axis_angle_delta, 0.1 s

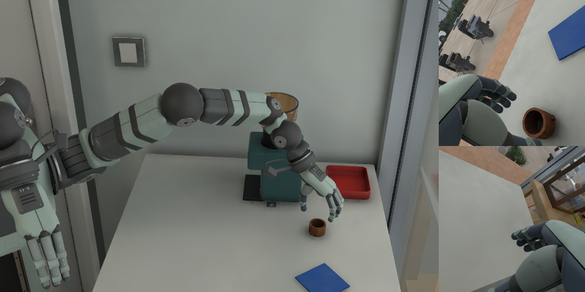R 527 14 345, 0 0 -100, 100 0 0, 81, tips 13 -10 103, 18 89 104, 3 90 105, -11 90 102. L 398 660 62, 0 1 -100, -90 -44 0, 56, tips 13 -5 104, 17 -74 105, 4 -73 105, -10 -75 102. Base. Camera 1205 -118 932, -72 45 -53, 54 84 -1

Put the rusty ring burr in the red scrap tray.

right position: 0.0 0.0 -0.1; rotation: -0.55 0.83 -0.08 0.1
left position: 0.1 0.0 -0.2; rotation: -0.04 0.06 1.00 1.0; gripper: 5.6; thumb: 0.0 0.0 0.0; index: 0.0 0.0 0.1; middle: 0.0 0.0 0.0; ring: 0.0 0.0 0.0
base: 0.0 0.0 0.0
